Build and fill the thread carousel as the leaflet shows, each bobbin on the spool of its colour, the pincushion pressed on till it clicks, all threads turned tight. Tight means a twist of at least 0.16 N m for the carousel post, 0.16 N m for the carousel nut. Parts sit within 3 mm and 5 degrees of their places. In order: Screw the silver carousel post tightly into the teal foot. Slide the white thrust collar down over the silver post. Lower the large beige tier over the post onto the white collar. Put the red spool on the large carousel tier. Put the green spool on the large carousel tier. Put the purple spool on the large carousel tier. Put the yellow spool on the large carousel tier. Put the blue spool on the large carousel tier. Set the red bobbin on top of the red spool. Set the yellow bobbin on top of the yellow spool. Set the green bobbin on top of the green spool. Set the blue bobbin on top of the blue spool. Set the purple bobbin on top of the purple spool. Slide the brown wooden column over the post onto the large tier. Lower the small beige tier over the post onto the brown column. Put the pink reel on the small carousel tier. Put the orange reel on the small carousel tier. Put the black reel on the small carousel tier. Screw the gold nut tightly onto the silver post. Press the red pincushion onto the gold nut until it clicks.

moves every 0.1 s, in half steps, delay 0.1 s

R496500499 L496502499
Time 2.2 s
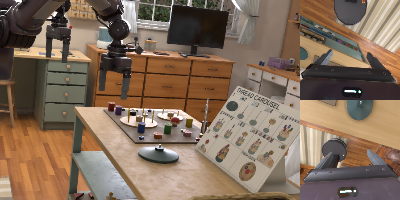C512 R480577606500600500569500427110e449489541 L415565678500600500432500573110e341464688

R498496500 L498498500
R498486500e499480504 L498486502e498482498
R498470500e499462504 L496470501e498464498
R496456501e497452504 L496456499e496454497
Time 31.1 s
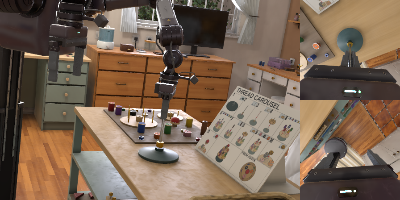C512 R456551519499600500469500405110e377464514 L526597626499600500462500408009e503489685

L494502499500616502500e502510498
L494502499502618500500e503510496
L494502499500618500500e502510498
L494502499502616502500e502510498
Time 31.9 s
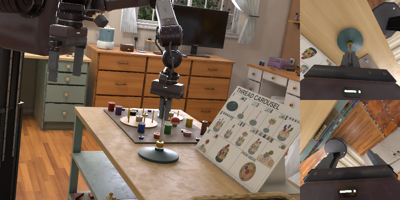C512 R456551519499600500469500405110e377464514 L526597626501600500417500556009e503488684

L496502499502610500510
L496502499502568500500
hold
hold
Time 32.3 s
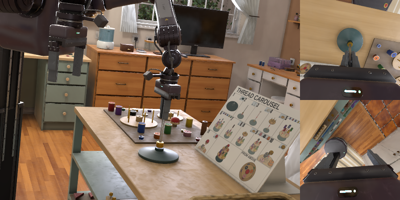C512 R456551519499600500469500405110e377464514 L526597626501600500457500590019e502484682

L494500499500500500500
hold
L496500497
hold
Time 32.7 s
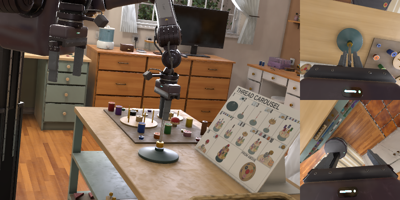C512 R456551519499600500469500405110e377464514 L526597626501600500457500590019e502484682

hold
hold
L494502499500450500500
L494502499500402500500
L496500499502384500500
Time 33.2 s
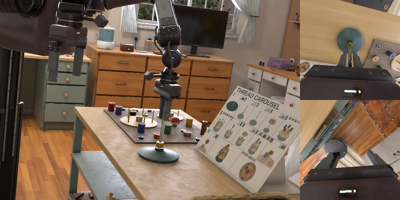C512 R456551519499600500469500405110e377464514 L526597626501600500435500576019e502487684

L496500499502382500500
L494502499500382498500
L494502499500384500500
L495502497500384500500
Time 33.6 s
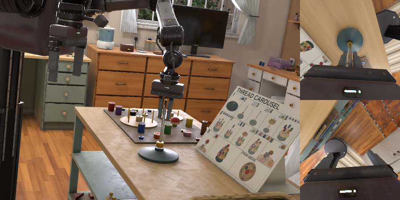C512 R456551519499600500469500405110e377464514 L526597626500600501400500498019e504494687

L495502497500382500500e503526505
L495500497502382500500
L495500497502382500500
L494502499500384498500e501518506
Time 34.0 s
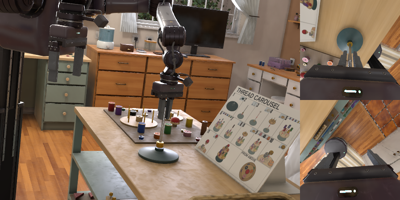C512 R456551519499600500469500405110e377464514 L526597626499600500439500421019e504499689

L496502499500384498500
L496498497500384500500e501510506
L494500499500382500500e500502498
L494502499502382500500e500502498
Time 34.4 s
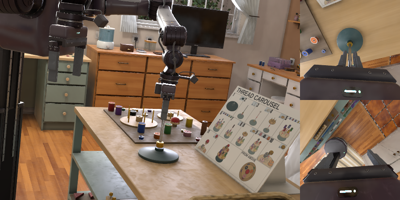C512 R456551519499600500469500405110e377464514 L526597626499600499522499402019e504500690

L495502497502384500500e500508498
L496500497500384500500e501514506
L496500499500382500500e500504500
L496502499500382500500
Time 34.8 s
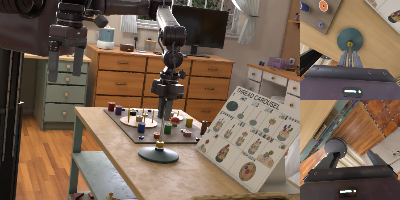C512 R456551519499600500469500405110e377464514 L526597625500600499590500456019e504500691

L495500497500384500500e500508498
L494500499502382500500e501504496
L496500499502382500500e501500496
L496502499500384500500e500504498
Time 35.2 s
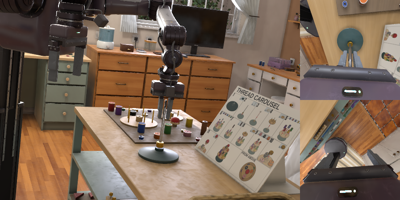C512 R456551519499600500469500405110e377465514 L526597626500600499591500542019e504501691

L496500497500392500481e501502496
L494502499500432500500e500500498
L494500499500476500500
L494502499
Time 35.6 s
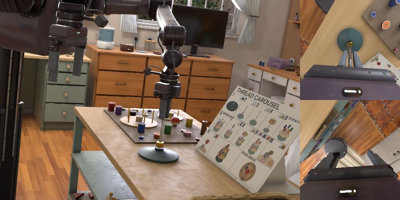C512 R456551519499600500469500405110e377464514 L526597626501600499549500587010e504500690

hold
hold
L494502499500550500500
L494502499500598500500e499486494
L494502499500616500500
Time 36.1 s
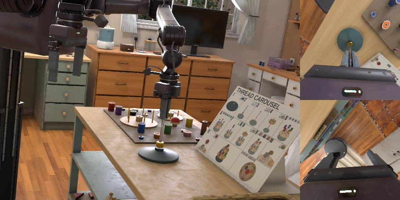C512 R456551519499600500469500405110e377464514 L526597626501600499569500573009e504498690

L494502499500618500500e498480489
L494502499500618500500
L494502499500616500500e497476485
L494502499500616500500
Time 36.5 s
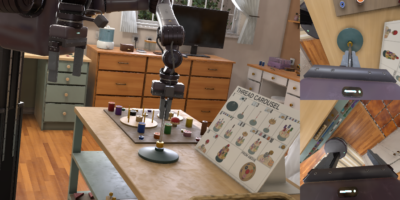C512 R456551519499600500469500405110e377464514 L526597626500600499600500492009e503491687

L494502499500618500500e500496492
L494502499500618500500
L494502499500616500500e503508496
L494502499500616500500e504516501
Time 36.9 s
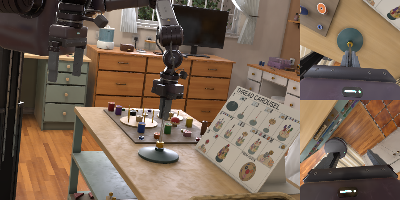C512 R456551519499600500469500405110e377464514 L526597626499600499557500418009e503489685

L496502499500618500500
L494502499500618500500e503510496
L494502499500616500500e504514499
L496502499500616500500e502510498
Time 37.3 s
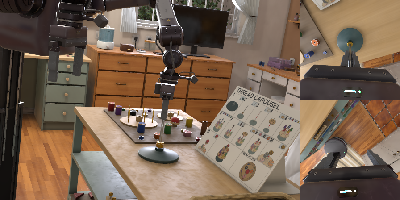C512 R456551519499600500469500405110e377464514 L526597626499600500472500404009e503489685

L496502499500618500500e503512496
L494502499500618500500e503510496
L496502499500618500500e502510498
L496502499500618500500e502510498
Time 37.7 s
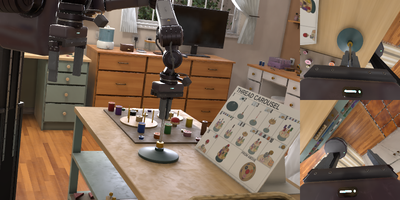C512 R456551519499600500469500405110e377464514 L526597626500600501408500461009e503489685

L494502499500616500500e502510498
L494502499502616500500e502510498
L494502499502618500500
L494502499502618500500
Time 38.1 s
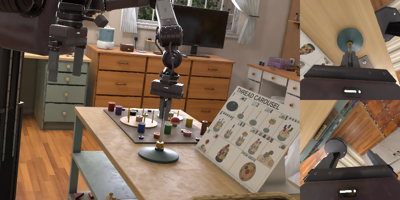C512 R456551519499600500469500405110e377464514 L526597626501600501412500547009e503488684

L494502499502608500510
L494502499502568500500
L494502499502524500500
hold
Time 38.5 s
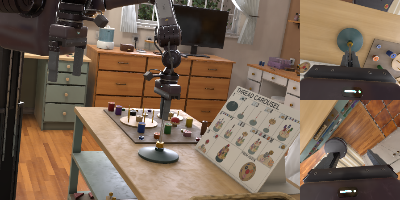C512 R456551519499600500469500405110e377464514 L526597626501600500457500590018e502485682

hold
hold
L496502497500450500500
L496502497500402500500
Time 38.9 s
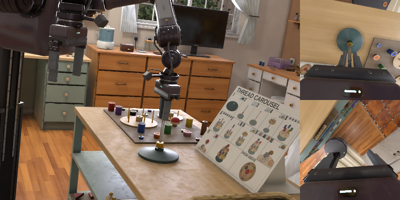C512 R456551519499600500469500405110e377464514 L526597626501600501445500583019e502486683

L496502499500384500500
L496500499500382500500
L494500499500382500500
L494502499500382500500
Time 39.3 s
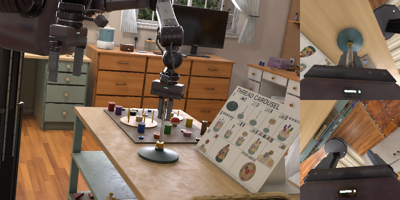C512 R456551519499600500469500405110e377464514 L526597626500600501401500510019e504493687

L494502499502382500500
L494502499502382500500
L495502497500382498500
L495500497500384498500e501518504
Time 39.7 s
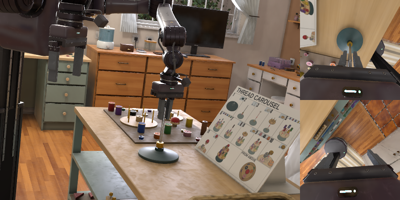C512 R456551519499600500469500405110e377464514 L526597626499600500430500428019e504500689

L494500499500384500500e500504500
L495500497500384500500
L495502497502382500500e502508502
L496502499502382500500
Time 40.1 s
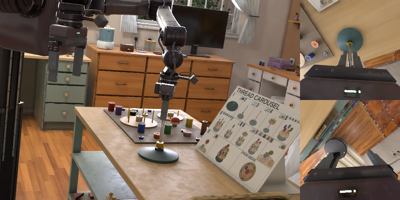C512 R456551519499600500469500405110e377464514 L526597626499600500511500401019e504501690

L498500498500382500500e500500502
L494502499500382500500
L495498497500382500500e500504502
L494500499502384500500e500500498
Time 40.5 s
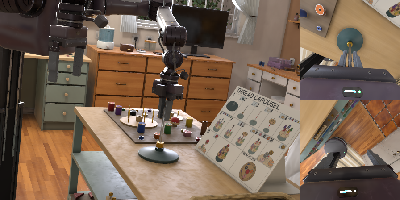C512 R456551519499600500469500405110e377464514 L526597626499600498584500446019e504501691

L496500499502384500500e501506496
L496502499500382500500e500508498
L496502499500382500500e500502500
L496500497500382500500e500504498
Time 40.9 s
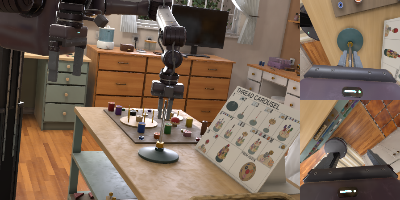C512 R456551519499600500469500405110e377464514 L526597626500600499595500531019e504501691

L495500497500382500500e501506496
L494502499502390500481e501504494
L494502499502432500500
L496500499500476500500
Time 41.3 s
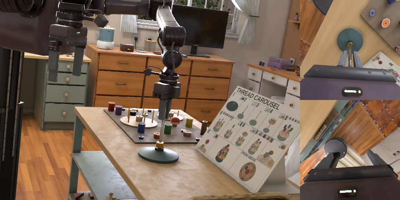C512 R456551519499600500469500405110e377464514 L526597626501600500549500587019e504501690

hold
hold
hold
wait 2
L496500497500550500500
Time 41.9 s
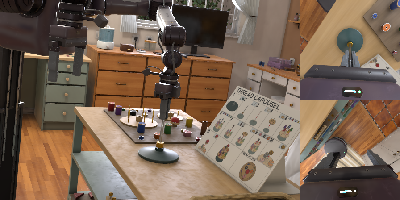C512 R456551519499600500469500405110e377464514 L526597626501600499548500588009e504501691

L496500497500600500500e499482494
L495500497500616500500
L495500497500616500500e498478489
L495500497500618500500
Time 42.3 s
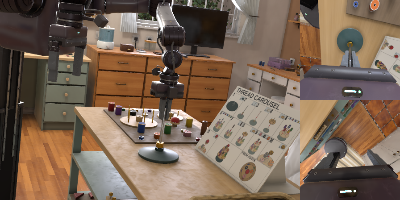C512 R456551519499600500469500405110e377464514 L526597626500600499597500526009e504496689

L495500497500618500500e498480489
L495500497500618500500
L495500497500616500500
L494500499500616500500
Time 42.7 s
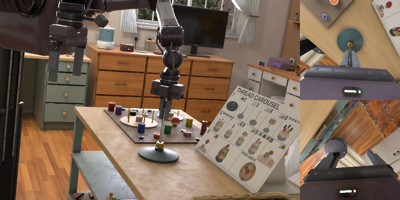C512 R456551519499600500469500405110e377464514 L526597626500600499581500441009e503490686

L494502499500618502500e502508500
L494502499500618502500
L494500499500616502500e502510498
L494502499500618502500e502510498
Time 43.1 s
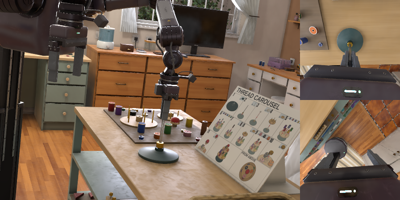C512 R456551519499600500469500405110e377464514 L526597626499600500505500400009e503489685

L494502499500618502500e502510498
L494502499500616500500e502510498
L494502499500616502500e503510496
L494502499502618502500e502510498
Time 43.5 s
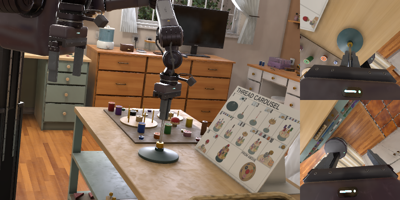C512 R456551519499600500469500405110e377464514 L526597626500600500426500433009e503489685

L494502501502618500500e504516503
L494502501502618500500
L494502499502616500500e502508498
L496502499502616500500
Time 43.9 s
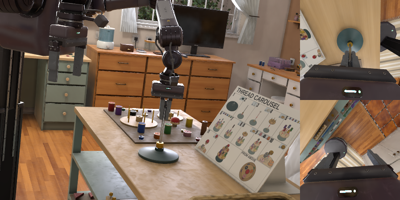C512 R456551519499600500469500405110e377464514 L526597626500600500401500516009e503489685

L496502499502616500500e502508498
L496502499502618500500
L496502499502610500510
L496502499502568500500
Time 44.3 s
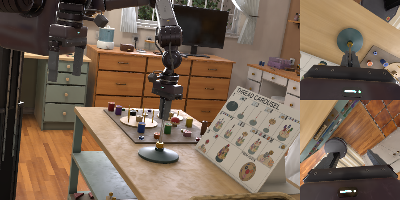C512 R455551519499600500469500405110e377464514 L526597626501600500448500586009e502487684

L496502499502524500500
hold
hold
hold
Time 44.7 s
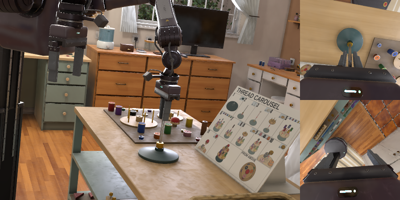C512 R456551519499600500469500405110e377464514 L526598626501600501458500591019e502486683

hold
hold
L494500499500450500500
L494500499500400500500
L496502499500382500500
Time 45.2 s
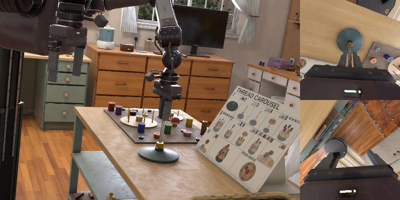C512 R455551519499600500469500405110e377464514 L526597626500600501428500569019e503489685

L496502499500382498500
L496502499502382498500
L494500499502382500500
L495500497500382500500
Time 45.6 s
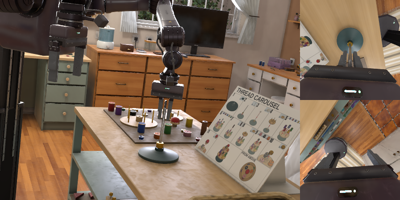C512 R456551519499600500469500405110e377464514 L526597626500600501401500487019e504496687

L495502497500384500500e502528509
L494502499500384500500
L494500499500382498500e501512506
L494502499502382500500
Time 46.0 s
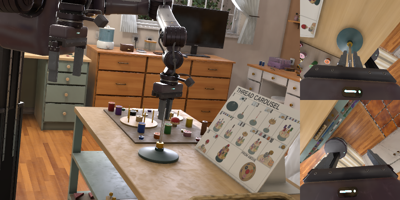C512 R456551519499600500469500405110e377464514 L526597626499600500448499415019e504500690

L496500497500382500500e500506500
L495502497500382500500e500506502
L496500497500382498500e500506502
L496502499502382500500e500504498
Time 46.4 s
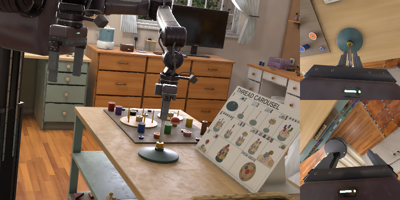C512 R456551519499600500469500405110e377464514 L526598626499600499534499406019e504501690

L496500499502382500500e500504498
L495500497500382500500e500508498
L495500497500382500500
L496500499500382500500e500504500
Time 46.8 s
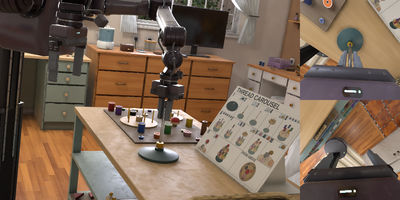C512 R456551519499600500469500405110e377464514 L526597625500600499594500467019e504502691

L496502501502382500500
L496500497500382500500e500502498
L494502499500382500500e500502498
L496500499502384500500e501498496
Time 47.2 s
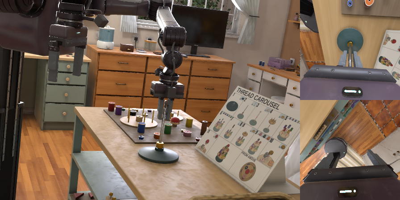C512 R456551519499600500469500405110e377464514 L526597626501600499585500553019e504501691

L494500499500390500481
L496500497500432500500e500508498
L494502499500476500500
hold
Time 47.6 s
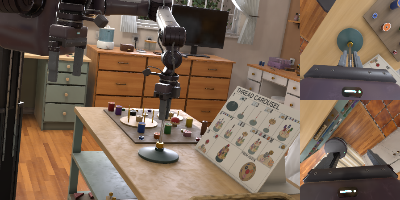C512 R456551519499600500469500405110e377464514 L526597626501600499547500588012e504501691

hold
hold
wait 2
L496500497500550500500
L496500497500598500500
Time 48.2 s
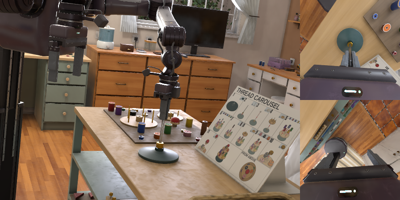C512 R456551519499600500469500405110e377464514 L526597626501600499559500580009e504501691

L495500497500616500500e499482494
L495500497500616500500
L495500497500616500500e498478487
L495500497500618500500
